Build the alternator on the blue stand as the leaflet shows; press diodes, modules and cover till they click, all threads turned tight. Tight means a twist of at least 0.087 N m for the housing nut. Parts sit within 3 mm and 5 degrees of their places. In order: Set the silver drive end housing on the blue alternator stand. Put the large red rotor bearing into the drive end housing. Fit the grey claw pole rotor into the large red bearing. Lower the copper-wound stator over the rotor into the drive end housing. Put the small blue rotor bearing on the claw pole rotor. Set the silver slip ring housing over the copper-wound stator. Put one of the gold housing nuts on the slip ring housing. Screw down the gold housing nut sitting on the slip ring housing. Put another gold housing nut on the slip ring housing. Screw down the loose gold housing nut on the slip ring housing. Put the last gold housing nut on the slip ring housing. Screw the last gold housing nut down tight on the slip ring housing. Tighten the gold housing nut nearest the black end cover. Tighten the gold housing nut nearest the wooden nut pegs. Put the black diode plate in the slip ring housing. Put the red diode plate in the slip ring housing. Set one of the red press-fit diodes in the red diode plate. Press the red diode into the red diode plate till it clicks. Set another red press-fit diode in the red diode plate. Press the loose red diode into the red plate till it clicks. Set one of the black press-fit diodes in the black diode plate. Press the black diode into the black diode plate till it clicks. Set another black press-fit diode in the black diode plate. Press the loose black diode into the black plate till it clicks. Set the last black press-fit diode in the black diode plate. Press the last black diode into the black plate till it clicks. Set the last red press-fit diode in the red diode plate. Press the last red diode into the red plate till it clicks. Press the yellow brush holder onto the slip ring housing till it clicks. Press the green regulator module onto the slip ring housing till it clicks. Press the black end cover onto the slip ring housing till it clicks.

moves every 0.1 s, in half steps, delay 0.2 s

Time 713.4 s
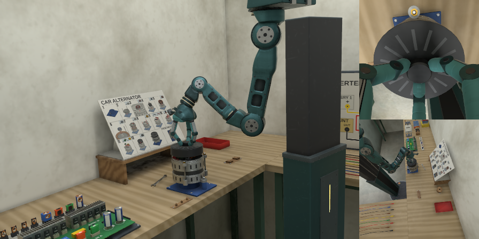C510 R503585608500600500598500522029t500478651i520512651m481511651e570567595

R500508500
hold
hold
hold
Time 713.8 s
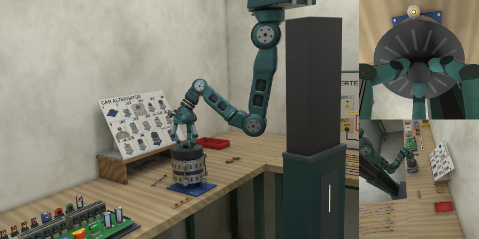C510 R503588608500600500598500522029t500478651i520512651m481511651e572567594

R500500500
hold
R502502499
R500504500
R500506500t500528484m534481475
R500506500
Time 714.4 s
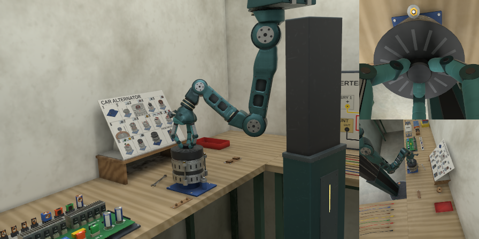C510 R503588608500600500598500522029t500478651i520512651m481511651e572568594

R500506500
R498506501
Rm535482475
Rm535481475
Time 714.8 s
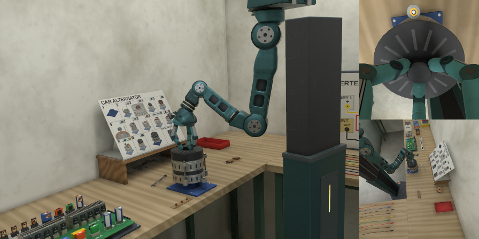C510 R503589608500600500598500522029t500478651i520512651m481511651e573568594

Rm535482475
Rm535482475
R499504502m535482475
R497510503m535482475
R495518504m535482475
R491526505i465479474m535482475
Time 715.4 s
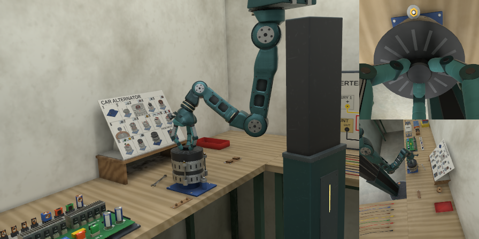C510 R503590608500600500598500522029t500478651i520512651m481511651e573568594

R489532505
hold
R487532506
hold
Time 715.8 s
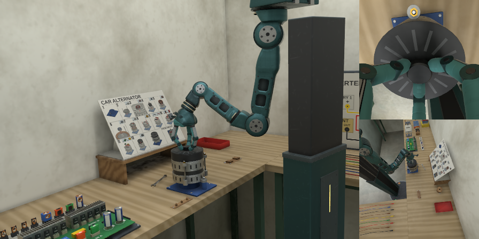C510 R503590608499600500597501522029t500478651i520512651m481511651e573567594

R488504503499500498500
hold
hold
hold
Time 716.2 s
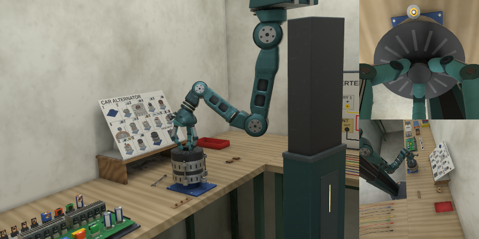C510 R503590608501600500597499523029t500478651i520512651m480512651e572568594

hold
hold
R492504502
hold
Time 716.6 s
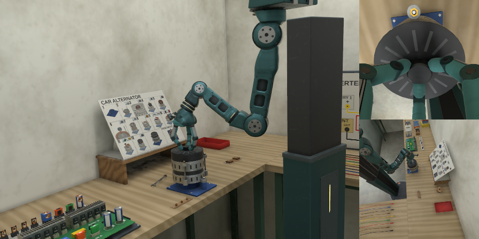C510 R503590608500600500597500523029t500478651i520512651m480511651e572568594

R494502502
R496500501
hold
R496496501
R498492501501502502500
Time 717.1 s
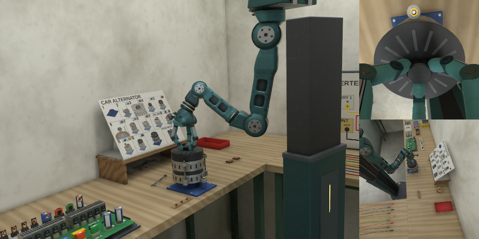C510 R503590608500600500597500523029t500478651i520512651m480511651e573568594

hold
R496492501
hold
hold
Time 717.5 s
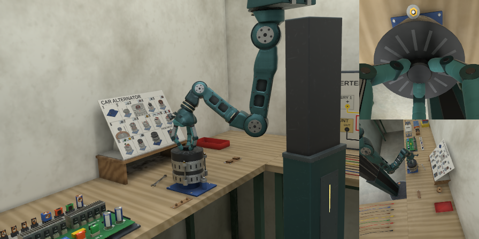C510 R503590608500600500598500522029t500478651i520512651m480511651e573568594

Rt500519491i475485486m524486486
Rt500505499i494496498m506496498
Rt500499500i501500500m499500500
Rt500499500
R498494501501500502500t500498499i501501499m499501499
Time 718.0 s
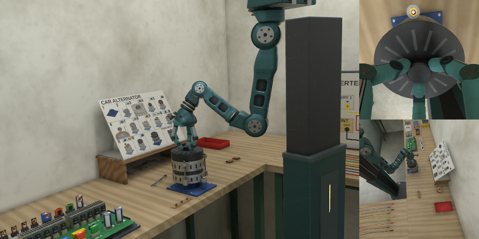C510 R503589608500600500598500522031t500477652i521512652m480512652e573568594

Rt500498499i501501499m499500499
Rt500496500i503502500m498501499
hold
Rt500498500i502501500
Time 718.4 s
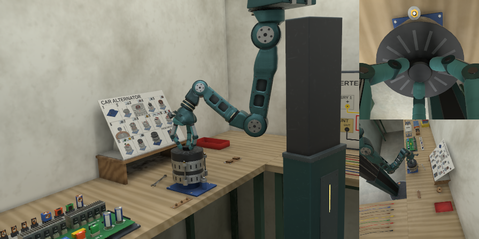C510 R503589608499600501598501522036t500475651i523513651m477513652e573568594

Rt500498500i502501500m498501500
Rt500498501m498501501
Rt500497501i502501501m498501501
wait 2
R501498502
R501488502
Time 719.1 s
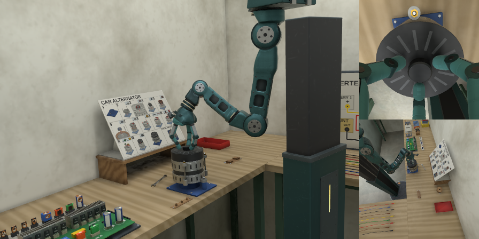C510 R503589608499600501598501522045t500469652i527516653m474515652e573568594

R500476500
R500464500
R500458500
R500460500
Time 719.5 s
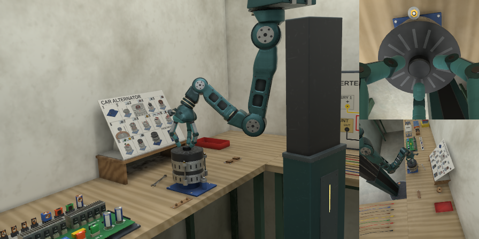C510 R503584608499600501598501522045t500469652i527516653m474515652e570567595

R500468500
hold
R500496500
hold
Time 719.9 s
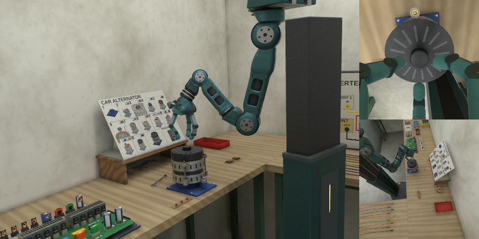C510 R503577608499600501598501522045t500469652i527516653m474515652e565566597

hold
R500480500t500496500i503502500m496502500
R500458500t500490500i508505500m491505500
R498452501t500485500i513507500m487508500
R498460501t500483500i516509500m484509500
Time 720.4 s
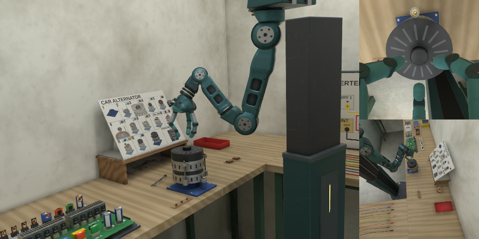C510 R503573608499600501598501522052t500465652i529517653m471517652e562565598

R500476500t500482500i517510500m483510500
Rt500482500i517510500m483510500
Rt500482500i517510500m483510500
Rt500482500i516509499m484510500
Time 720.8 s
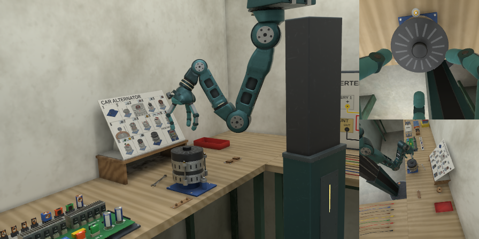C510 R503567608499600501598501522095t500444652i548528653m452528653e557564599

Rt500482500i516509499m484509500
Rt500483500i515509500m485509500
R500500500i510506500
Rt500494500
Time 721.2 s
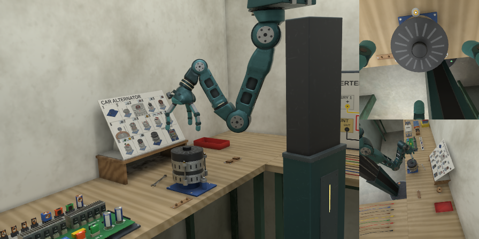C510 R503567608499600501598501522141t500421653i568539653m432539653e557564599

hold
hold
hold
Rt500501500
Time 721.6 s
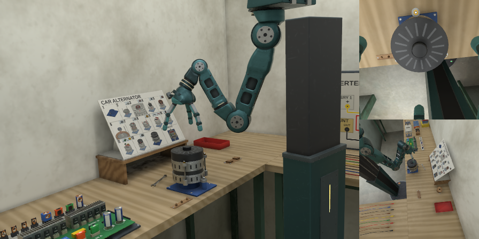C510 R503567608499600501598501522148t500415653i573542653m427542653e557564599

hold
hold
hold
hold
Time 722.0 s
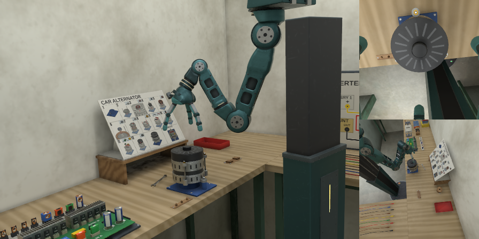C510 R503567608499600501598501522148t500416653i573542653m427542653e557564599

hold
hold
hold
hold
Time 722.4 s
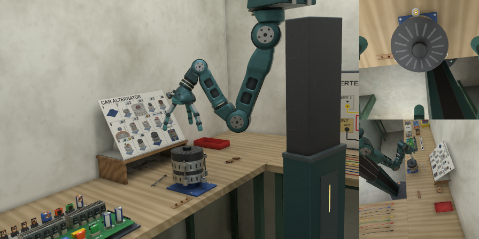C510 R503567608499600501598501522148t500416653i573542653m427542653e557564599

done
